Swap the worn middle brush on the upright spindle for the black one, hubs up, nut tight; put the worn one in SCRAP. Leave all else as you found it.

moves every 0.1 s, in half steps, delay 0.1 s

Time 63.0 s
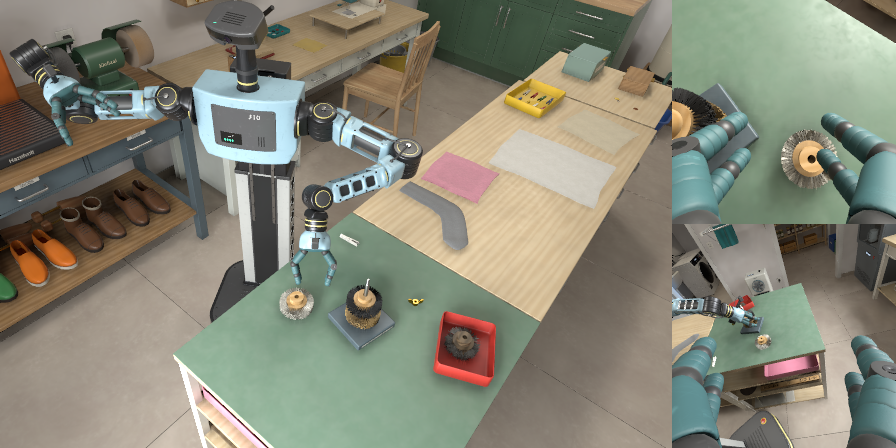C543 R363661505571544446432524431112t519434631i519566631m481566631r481434631e319697583 L502748464500583444400500501062t519539631i519461631m481461631r481539631e564700539

L454592516501516502500
L472570512
L488540507500506500500
hold
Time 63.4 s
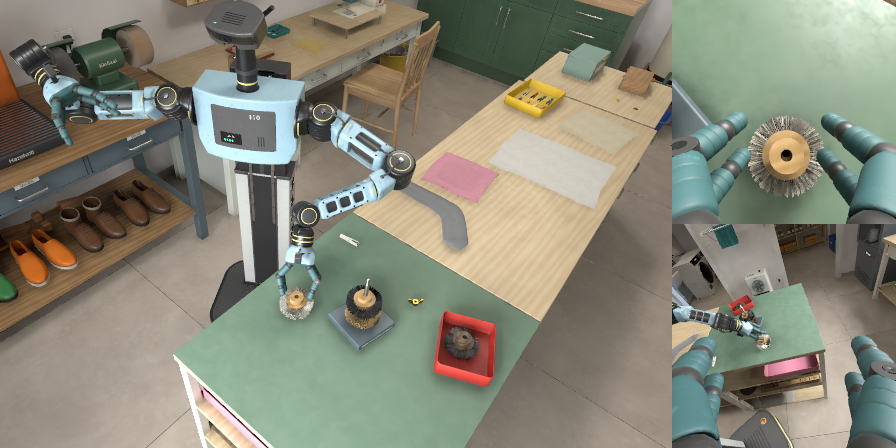C543 R363661505571544446432524431112t519434631i519566631m481566631r481434631e319697583 L491767467493583445401500512062t519539631i519461631m481461631r481539631e560706535

L501504502500502500500
L501500502
hold
Lt500498500i500501500m500501500r500498500
L501504502t500488500i500512500m500512500r500488500
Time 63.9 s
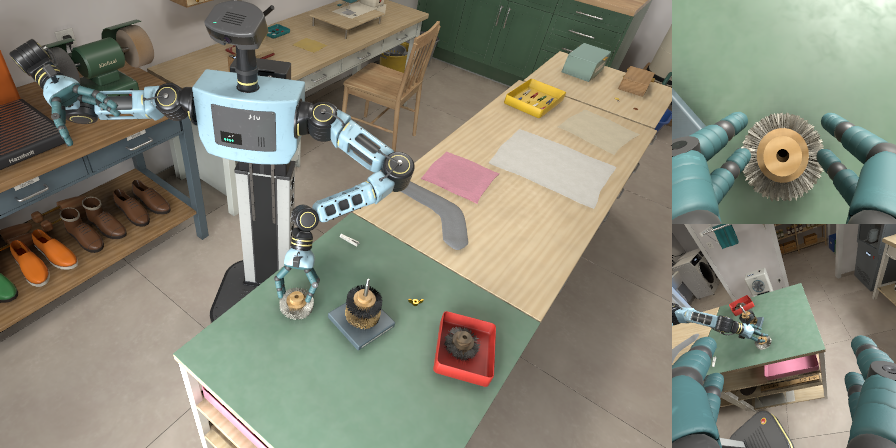C543 R363661505571544446432524431112t519434631i519566631m481566631r481434631e319697583 L490769467493583445401500513062t519539631i519461631m481461631r481539631e559707534

L504514502t500488500r500488500
L504522502t500488500i500512500m500512500r500488500e498500497
L503524501t500488500i500512500m500512500r500488500
L502516499t500489500i500512500m500512500r500489500
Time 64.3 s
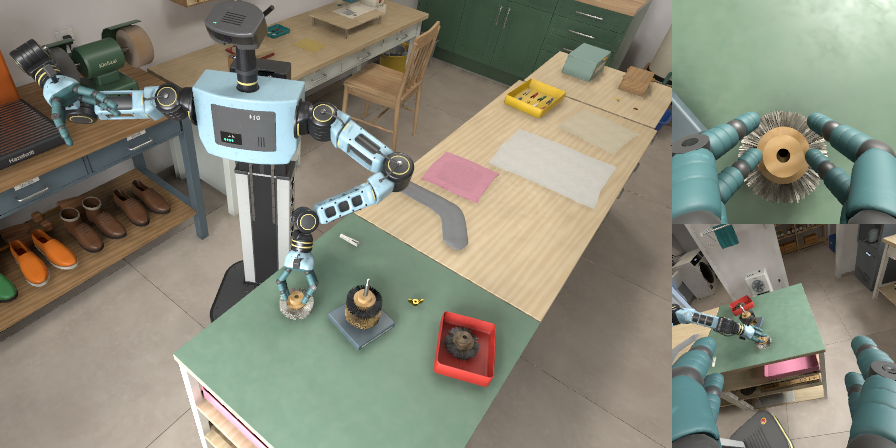C543 R363661505571544446432524431112t519434631i519566631m481566631r481434631e319697583 L490772467492583445401500513036t519526631i519473631m481473631r481527631e559708534

L501510502t500499500i500504499m500504499r500497499
Lt500499499i500507497m500510497r500490497
Lt500495496i500513494m500518493r500482493
Lt500491496i500515493m500521492r500479492
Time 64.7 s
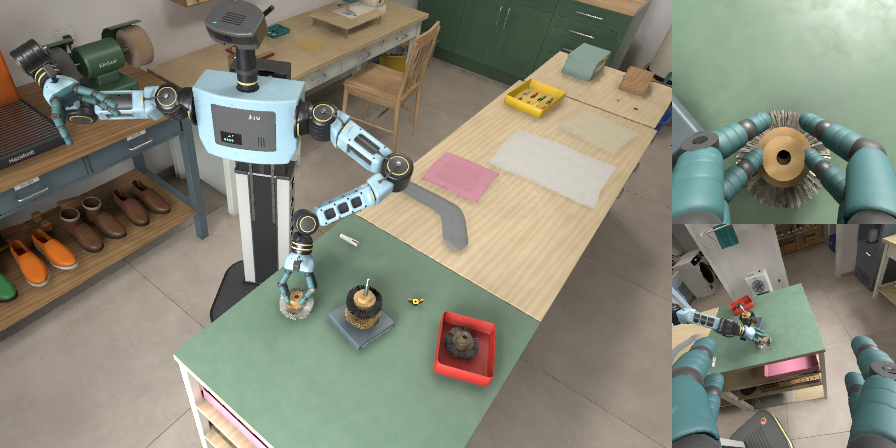C543 R363661505571544446432524431112t519434631i519566631m481566631r481434631e319697583 L490773467493583445401500513020t519519630i519483630m481476631r481524631e559708534

Li500510496r500480493
Lt500497499m500520493
Li500501500
L501500502
hold
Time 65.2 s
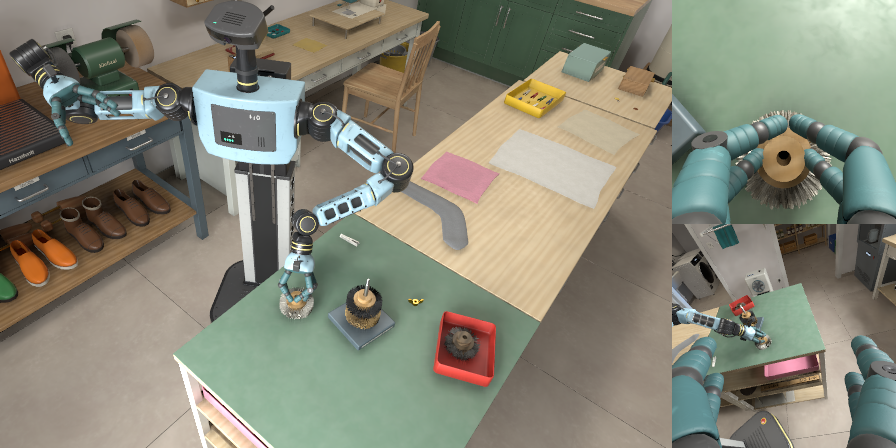C543 R363661505571544446432524431112t519434631i519566631m481566631r481434631e319697583 L490773467493583445401500513001t519512627i519495625m481476631r481524631e559708534

hold
L501496502
L503476501500496500500
L504448500498494501500
L512412497498488501500
L523386496498484501500
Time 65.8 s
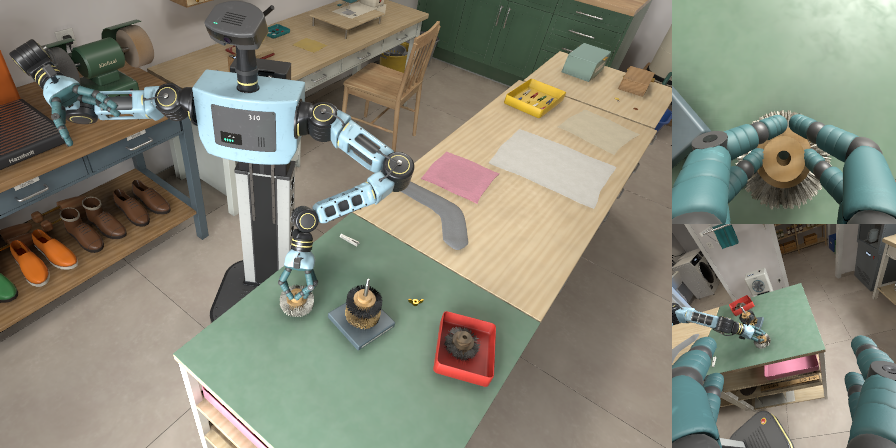C543 R363661505571544446432524431112t519434631i519566631m481566631r481434631e319697583 L491769467494583444401500511001t519512627i519495625m481476631r481524631e559707534

L540374493500480500500
L554372489500478500500
L568378486502478499500
L579386481500478500500
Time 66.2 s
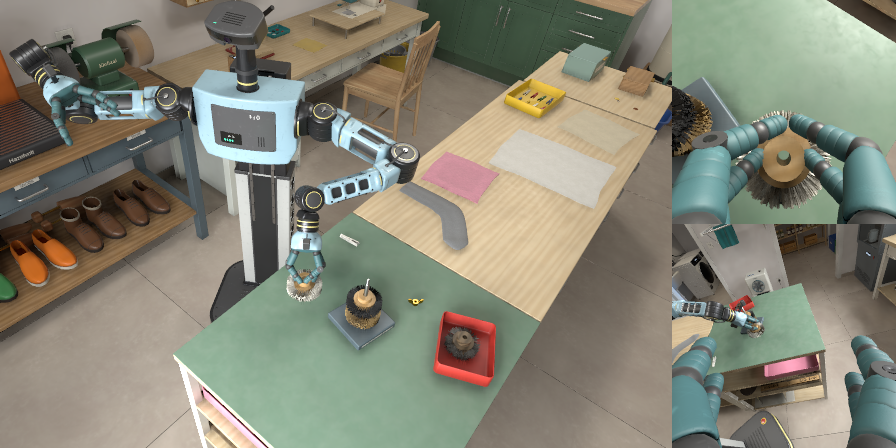C543 R363661505571544446432524431112t519434631i519566631m481566631r481434631e319697583 L497748465499583444400499500001t519512627i519495625m481476631r481524631e562701536

L593394476500478500500
L601402475500478500500
L609414473500480500500
L617426473499480498500
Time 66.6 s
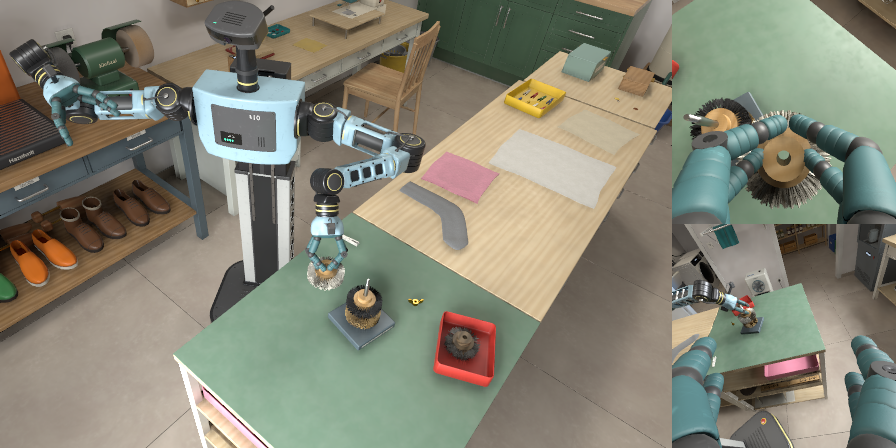C543 R363661505571544446432524431112t519434631i519566631m481566631r481434631e319697583 L513731461506583445401499488001t519512627i519495625m481476631r481524631e566695542

L620444471499480498500
L617462473499480498500
L594488478499482498500
L565510485500488500500
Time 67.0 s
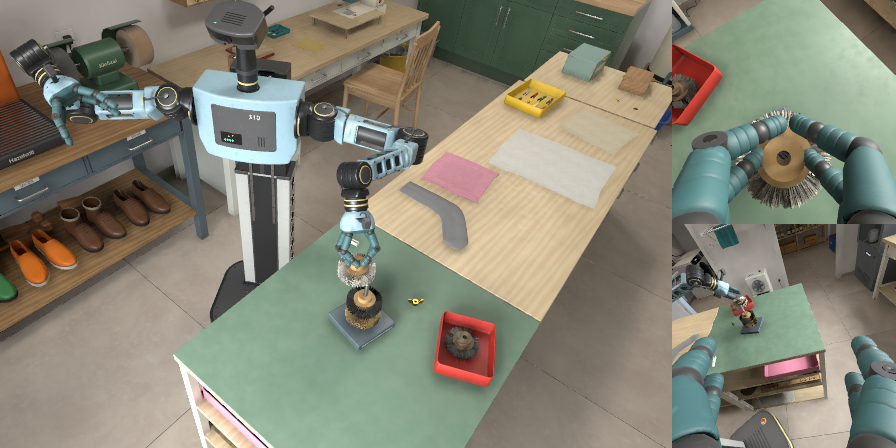C543 R363661505571544446432524431112t519434631i519566631m481566631r481434631e319697583 L533722456513583446403500476001t519512627i519495625m481476631r481524631e568693547

L534516494500492500500
hold
hold
L499500503499500498500
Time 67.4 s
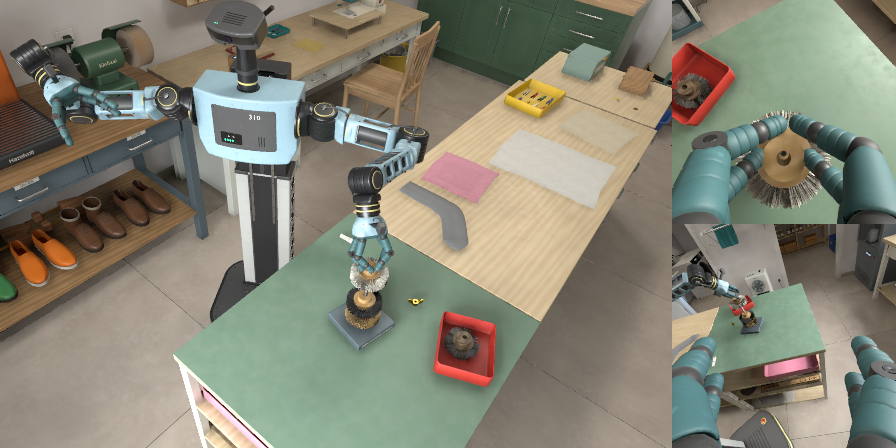C543 R364661505571544446432524431112t519434631i519566631m481566631r481434631e319697583 L539724455515583446404499472001t519512627i519495625m481476631r481524631e569693549

hold
hold
hold
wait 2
L499510503
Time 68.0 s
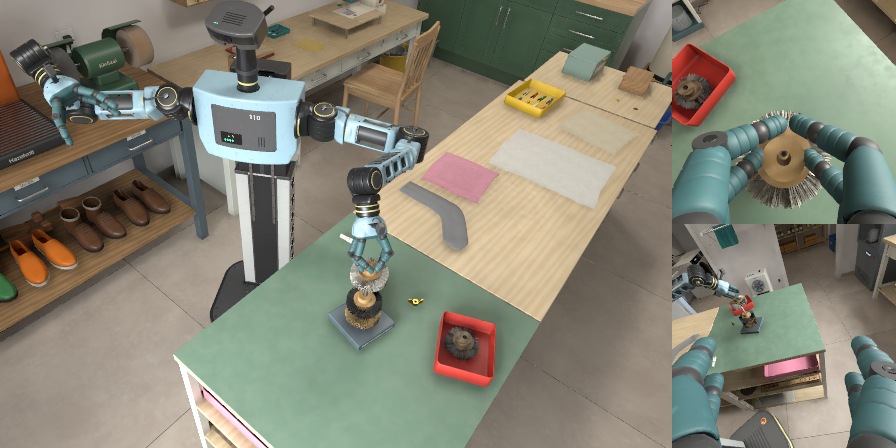C543 R363661505571544446432524431112t519434631i519566631m481566631r481434631e319697583 L539724455516583446404500472001t519512627i519495625m481476631r481524631e569693549

L499522503
L501532502
L501536502
L501540502
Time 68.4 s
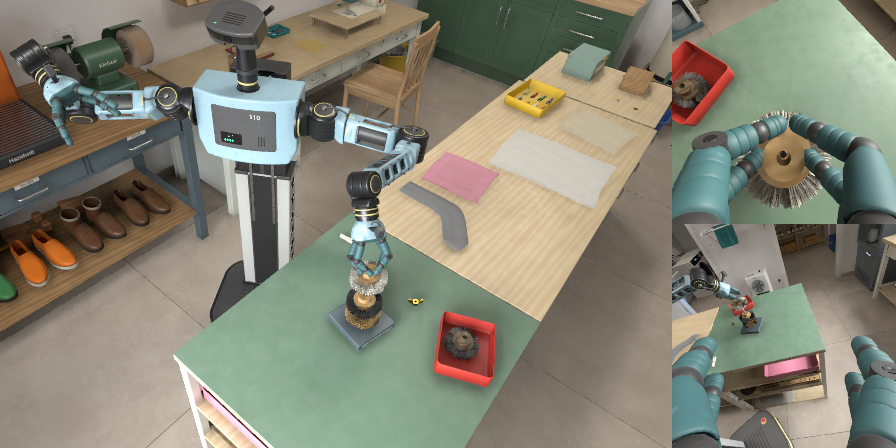C543 R363661505571544446432524431112t519434631i519566631m481566631r481434631e319697583 L539727455516583446404500472001t519512627i519495625m481476631r481524631e569693549

L500544504
L500548504
L500552504
L501544502
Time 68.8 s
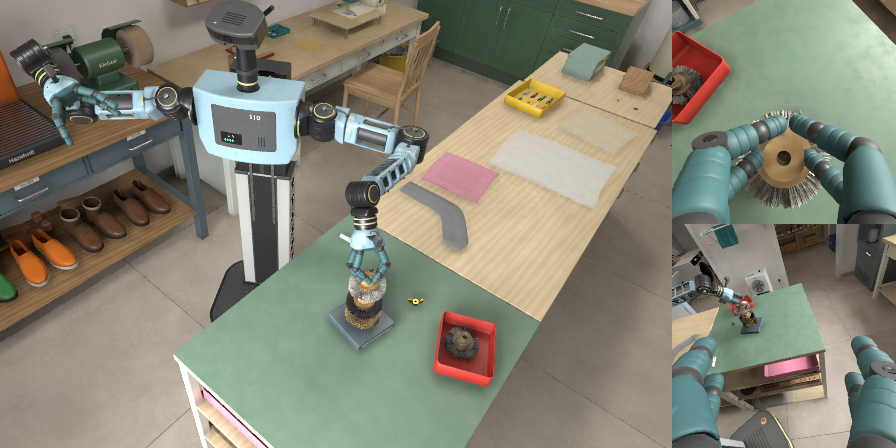C543 R363661505571544446432524431112t519434631i519566631m481566631r481434631e319697583 L539736455516583446404500472001t519512627i519495625m481476631r481524631e569694550

L501534502
hold
hold
L499500503
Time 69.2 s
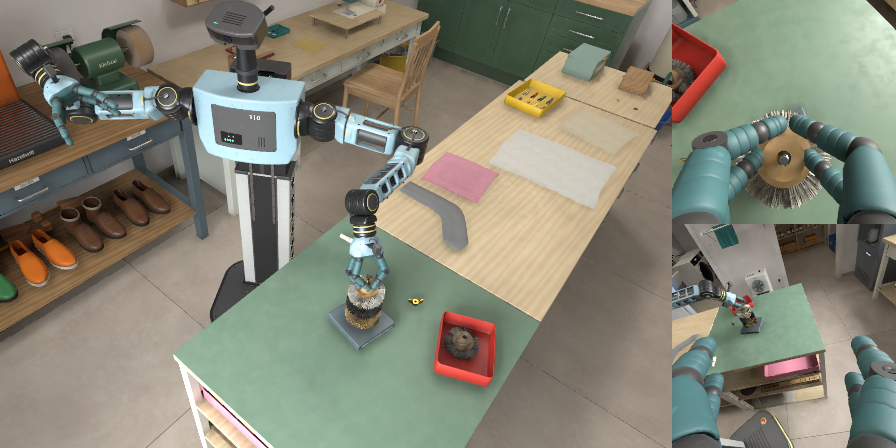C543 R363661505571544446432524431112t519434631i519566631m481566631r481434631e319697583 L539741455516583446404500472001t519512627i519495625m481476631r481524631e569695550

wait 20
Lt500501500i500499500m500519493
L501498502t500505502i500493503m500513496r500487496
Lt500513504i500482505m500502499r500499499
Lt500516504i500477506m500495500r500506500
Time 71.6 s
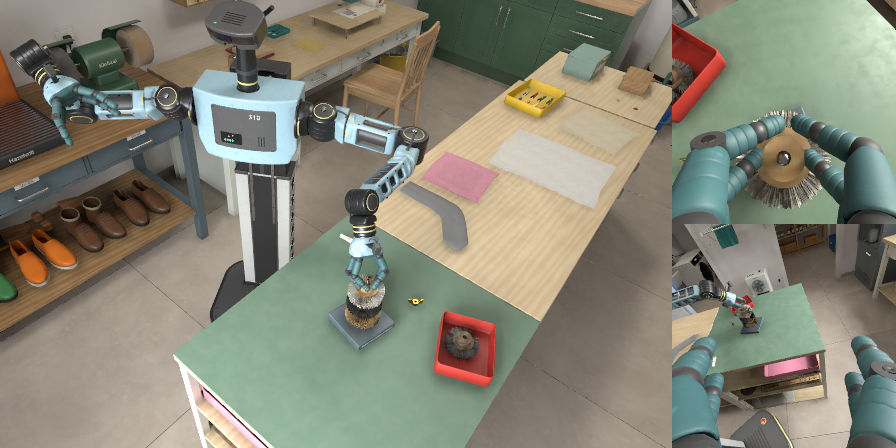C543 R363661505571544446432524431112t519434631i519566631m481566631r481434631e319697583 L539741455516583446404500472007t519515628i519491626m481476631r481524631e569695550

Lt500513502m500494500r500506500
Lm500494501r500506501
Lm500497500r500503500
Li500498500r500501500
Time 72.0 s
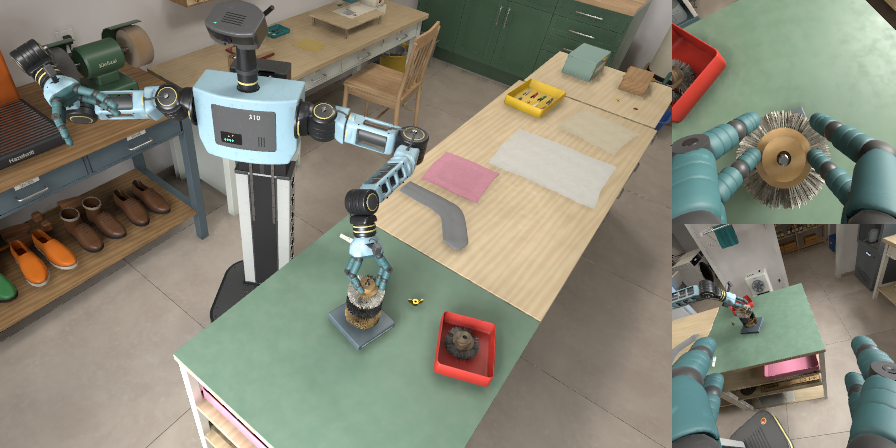C543 R363661505571544446432524431112t519434631i519566631m481566631r481434631e319697583 L539741455516583446404500472043t519530631i519471631m481470631r481530631e569695550

hold
L499496503
L499488503
L499472503501496502500
L504454502504490502500
L511440507509480504500
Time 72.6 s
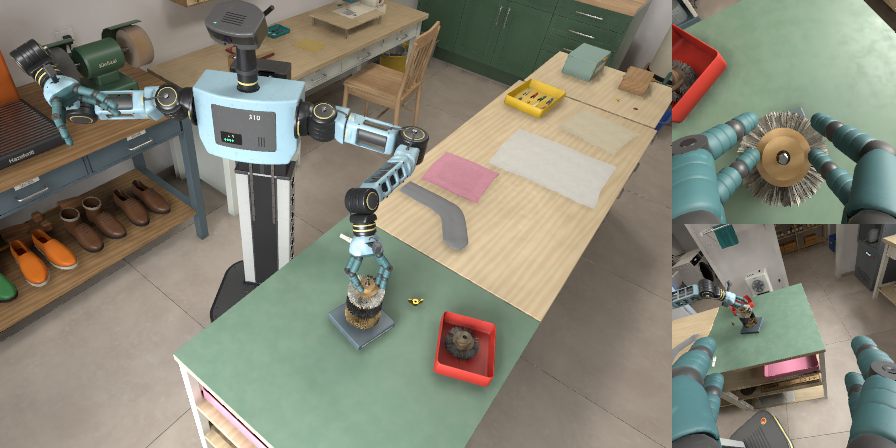C543 R363661505571544446432524431112t519434631i519566631m481566631r481434631e319697583 L539740455516583446404500472044t519530631i519470631m481470631r481531631e569695550

L524434514514470504500
L544450523516462507500
L560474532516460507500
L571504537517458509500
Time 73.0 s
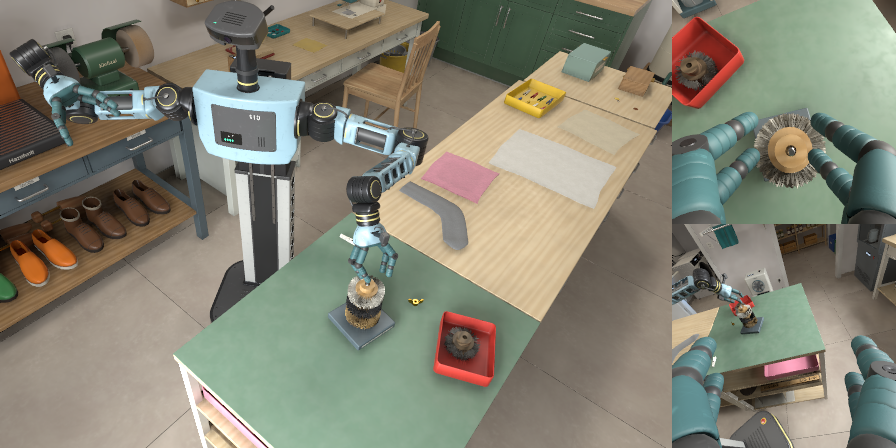C543 R363661505571544446432524431112t519434631i519566631m481566631r481434631e319697583 L542730456521587454409499458044t519530631i519470631m481470631r481531631e568694547

L572524539517458509500
L570540536516458511500
L567550535516458511500
L561554534514458513500
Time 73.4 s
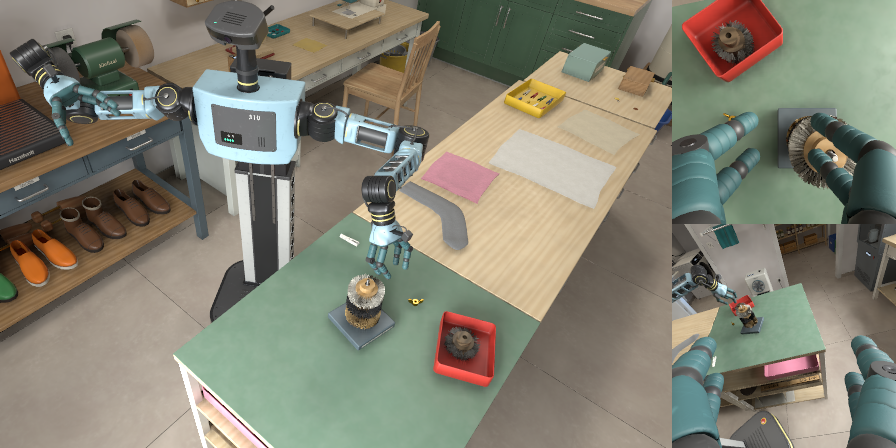C543 R364661506571544446432524431112t519434631i519566631m481566631r481434631e319697583 L554732463525592469422499437044t519530631i519470631m481470631r481531631e569693550

L558558531513458514500
L557560529511458515500
L554564529511458515500
L551566528511458515500
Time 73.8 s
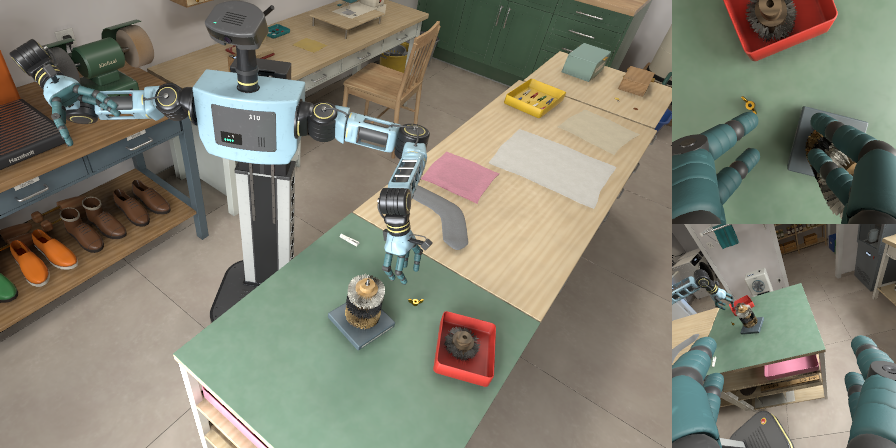C543 R363661505571544446432524431112t519434631i519566631m481566631r481434631e319697583 L564742468523596482440499420044t519530631i519470631m481470631r481531631e570693552

L548570527509458516500
L545572525507458517500
L542574524506460518500
L537576520506460518500
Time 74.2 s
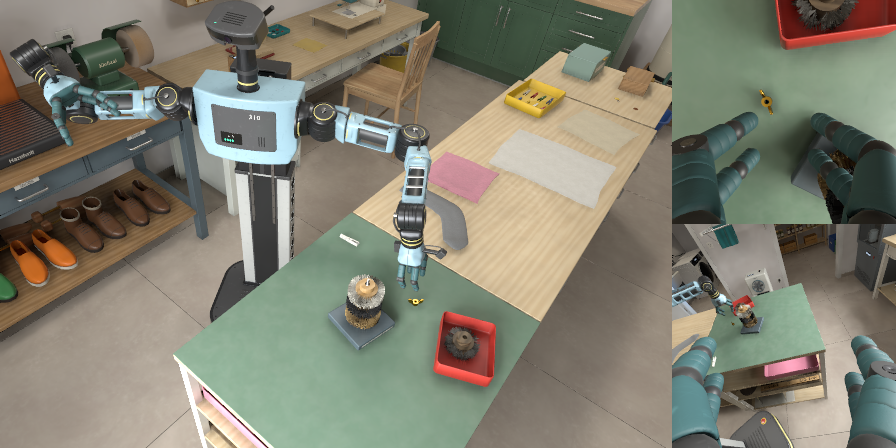C543 R364661505571544446432524431112t519434631i519566631m481566631r481434631e319697583 L573754473517598493462500408044t519530631i519470631m481470631r481531631e570695553

L534578519504460519500
L528580516503460517500
L523576512502460515500
L514564508501468513500e494510482
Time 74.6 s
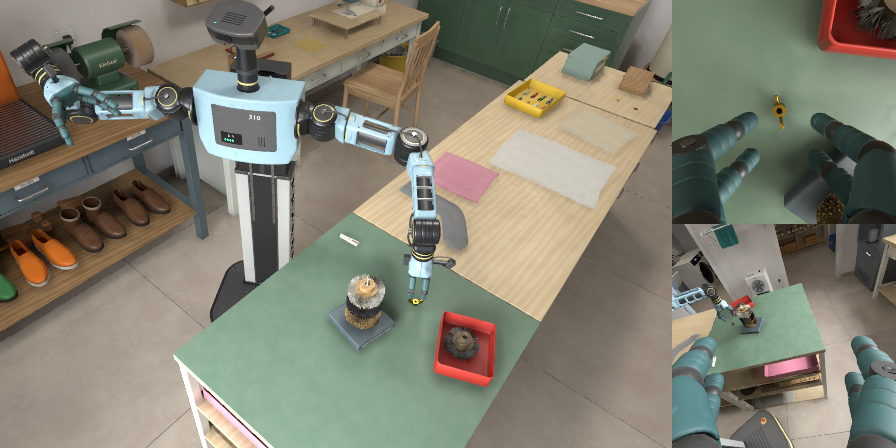C543 R364661505571544446432524431112t519434631i519566631m481566631r481434631e319697583 L578766475508600498482500402044t519530631i519470631m481470631r481531631e570697551

L507546505499476510500
L502524503
L499510503499494503500
hold
